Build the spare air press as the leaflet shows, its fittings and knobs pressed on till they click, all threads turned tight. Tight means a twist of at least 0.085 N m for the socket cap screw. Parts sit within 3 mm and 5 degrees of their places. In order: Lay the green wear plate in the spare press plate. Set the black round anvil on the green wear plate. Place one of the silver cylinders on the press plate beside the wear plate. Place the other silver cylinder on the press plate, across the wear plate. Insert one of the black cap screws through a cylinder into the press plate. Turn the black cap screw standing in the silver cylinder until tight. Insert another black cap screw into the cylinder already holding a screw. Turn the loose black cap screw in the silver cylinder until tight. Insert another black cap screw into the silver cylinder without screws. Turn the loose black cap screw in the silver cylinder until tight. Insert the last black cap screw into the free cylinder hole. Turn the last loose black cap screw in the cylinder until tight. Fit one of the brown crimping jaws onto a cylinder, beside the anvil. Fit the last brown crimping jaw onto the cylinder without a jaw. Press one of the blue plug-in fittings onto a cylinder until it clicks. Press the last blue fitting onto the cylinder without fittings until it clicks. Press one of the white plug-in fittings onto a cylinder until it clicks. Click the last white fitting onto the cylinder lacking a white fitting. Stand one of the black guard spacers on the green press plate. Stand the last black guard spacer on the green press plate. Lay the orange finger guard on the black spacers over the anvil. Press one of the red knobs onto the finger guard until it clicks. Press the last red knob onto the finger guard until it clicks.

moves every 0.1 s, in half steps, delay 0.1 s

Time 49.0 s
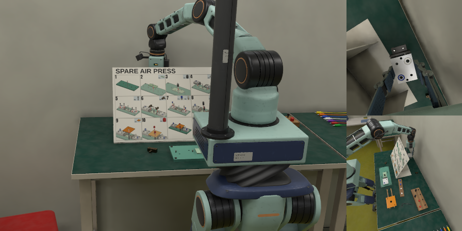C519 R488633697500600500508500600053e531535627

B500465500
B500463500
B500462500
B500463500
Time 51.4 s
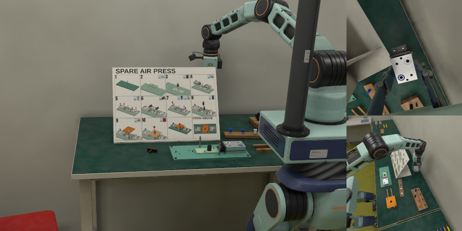C519 R545633704500600500508500600053e587532634

R610498477500512500500
R607498454498526499500
R584496425498542499500
R563498403498556499500
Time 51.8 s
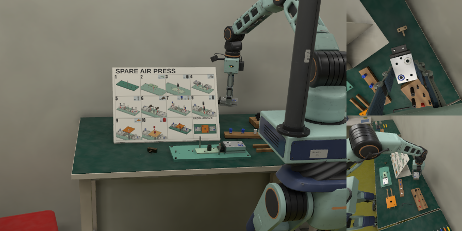C519 R568633697500600501522499597053e600518631

R544498388498564499500
R531500383498568499500
R528500379498568499500
R527498381496568500500
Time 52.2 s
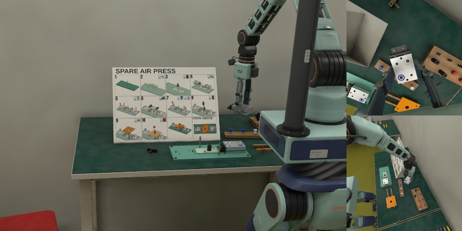C519 R577633673500600501566499575053e603501618

R528500379496570500500
R525500380498570499500
R508500384498574499500
R486500390497578501500
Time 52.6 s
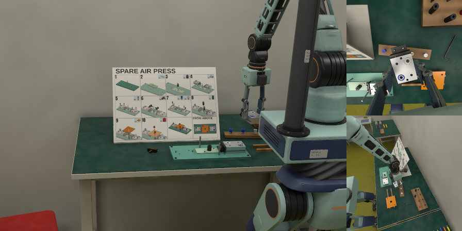C519 R582633647500600501595500531053e601490603

R454502409497578501500
R424502428498576499500
R399502446498574499500
R386502456497572501500
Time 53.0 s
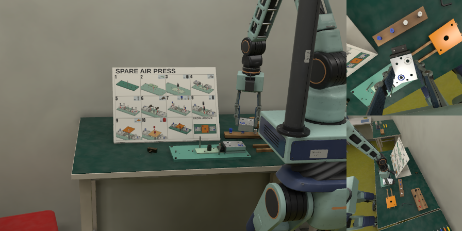C519 R571633628501600500596499473053e591486592

R382500460497570501500
R386500462499568502500
R384502461501568503500
R382502460499570502500
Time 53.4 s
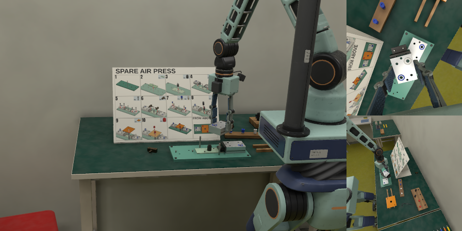C519 R545634620501600499569499427053e575489584

R383502463500570500500
R391506464500564500500
R414528472501552503500
R446550483501534503500
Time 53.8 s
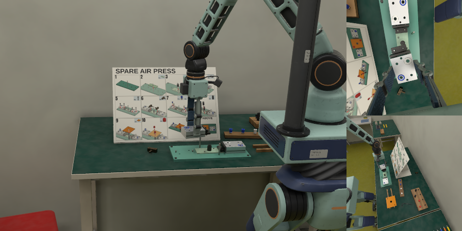C519 R520636612501600499525499403053e560495574

R475552493499516502500
R492542499
R502526501
hold
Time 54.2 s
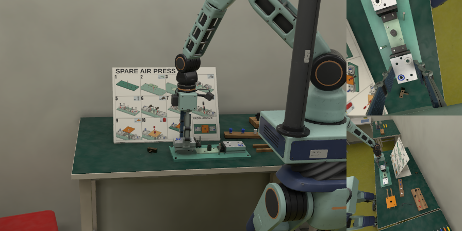C519 R515647610500600499514499401053e550503575

hold
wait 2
R502500501
R503504503501500498500
R503508503
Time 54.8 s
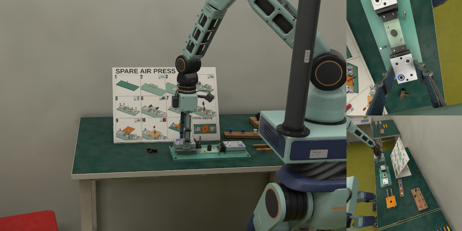C519 R516647610500600499515499401053e550504575

R501508503
R500506500
R500508500
R500508500
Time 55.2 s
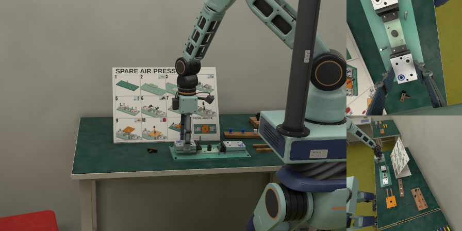C519 R516649611501600499515499401053e549505576

R500508500
R500508500
R500508500
R500504500
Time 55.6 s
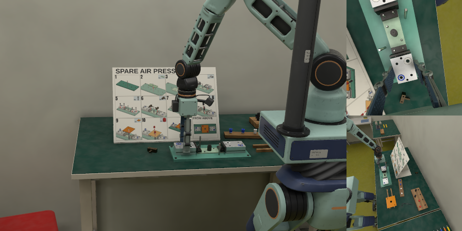C519 R516651611501600499515499401053e548507577

R500498500
hold
hold
hold
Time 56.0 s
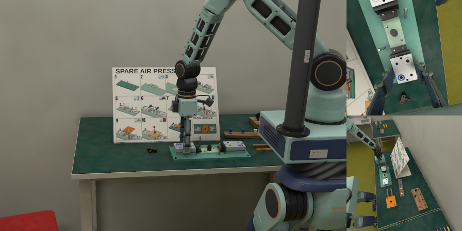C519 R516651611501600499515499401053e548507577

hold
hold
R500500500500500500510
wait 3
R500492500
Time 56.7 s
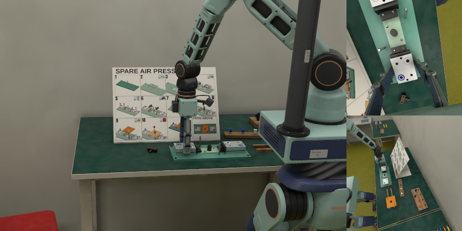C519 R516651611501600499515499401063e548507577

R500472500
R507450503500496500500
R527432509500488500500
R553434523500476500461
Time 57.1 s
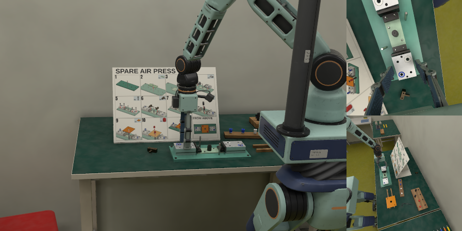C519 R516646611501600499516499401063e551503575

R582462537500462500500
R602490546500450500500
R613498551500446500500
R612498553500446500500
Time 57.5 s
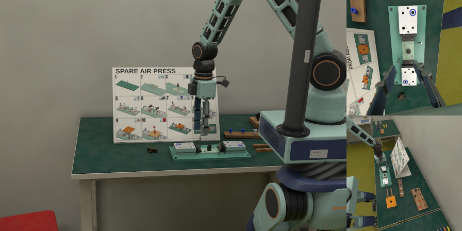C519 R533636618500600500542500409043e564493580

R608498557501446498500
R599500564501446498500
R593500577501444498500
R584500588501444498500
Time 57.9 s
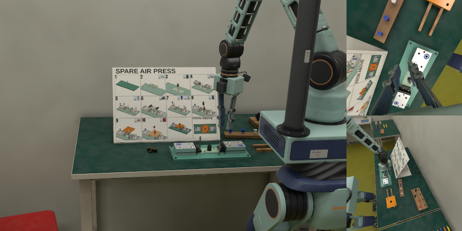C519 R556636631500600500575500433024e578490591

R575500595501446498500
R566500600501448498500
R563498607501446498500
R557498610500446500500
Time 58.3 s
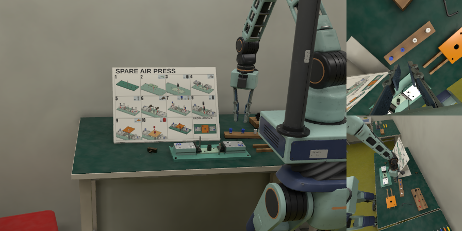C519 R573636651500600500595500469024e590493604

R554500608500446500500
R554500608503446499500
R552498607503446499500
R551498605502448501500
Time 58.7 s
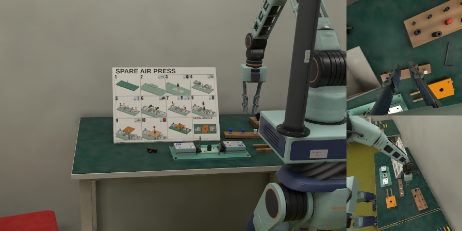C519 R585636675500600499599500510024e600501617

R550500602502450501500
R542506584503458499500
R525518554503474499500
R510524526503488499500
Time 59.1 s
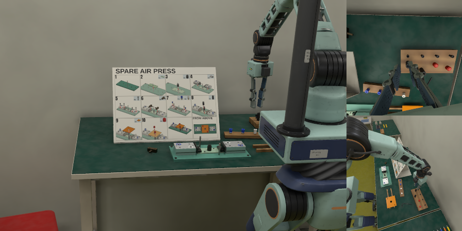C519 R595636697500600500589500545024e609512628

R503516508
hold
hold
R500500500500500500500
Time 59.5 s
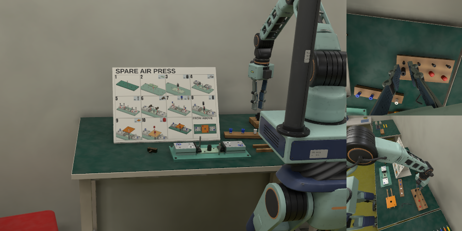C519 R597639700500600500587499550024e610516631

R500500500
hold
R498502499500502500500
R498506499500508500500
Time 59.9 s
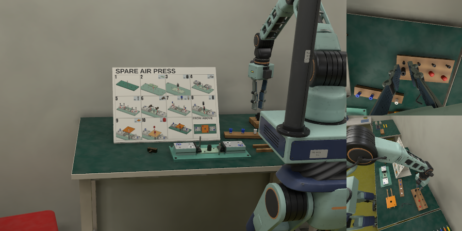C519 R597639700500600500587500550024e610516631

R500514500500514500500
R500524500500520500500
R500532500499520502500
R497536501
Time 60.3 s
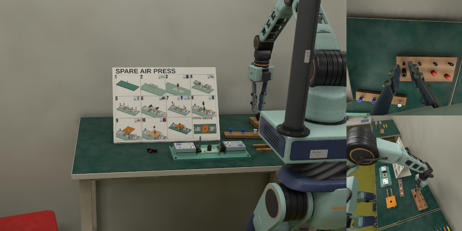C519 R597642700501600500591499541024e609517632

R499530502
R500514500
hold
hold
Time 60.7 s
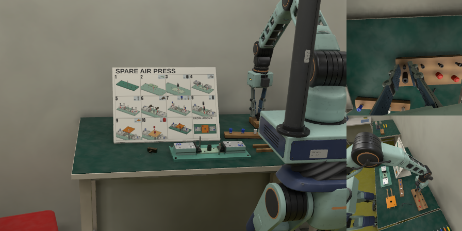C519 R597648700500600500593500537024e609521634

R500500500500500500476
hold
hold
hold
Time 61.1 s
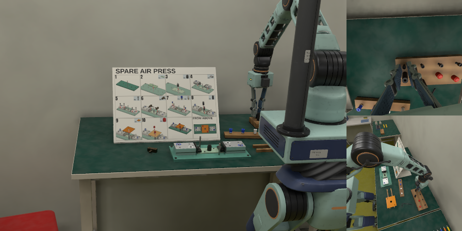C519 R597648700500600500593500537009e609521634

hold
hold
hold
hold
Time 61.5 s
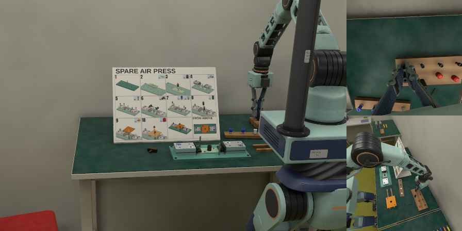C519 R597648700500600500593500537009e609521634

R500478500
R498452499
R497422492500492500500
R494410482500478500500
